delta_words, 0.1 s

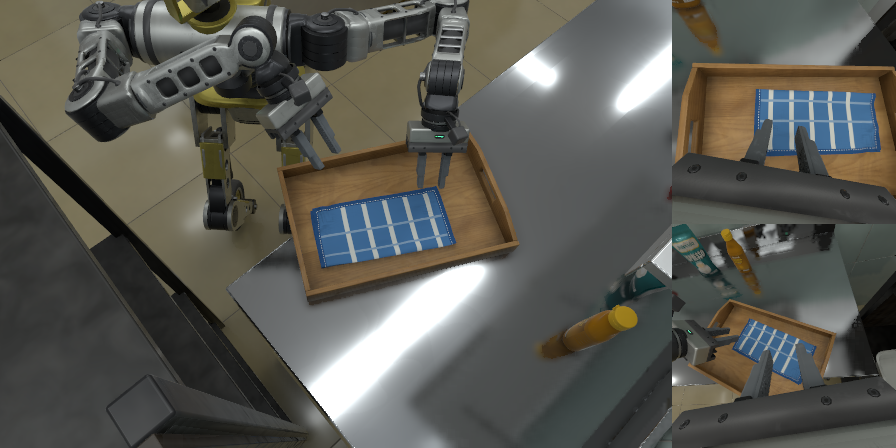R -19 671 435, 48 76 -43, -67 1 -74, 32. L 192 834 475, -1 84 -54, -100 0 1, 32. Camera 962, 0 91 41, 100 0 0

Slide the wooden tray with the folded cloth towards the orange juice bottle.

R left 4 up 52 near 4 tipnear 3 ccw 1 tipright 3
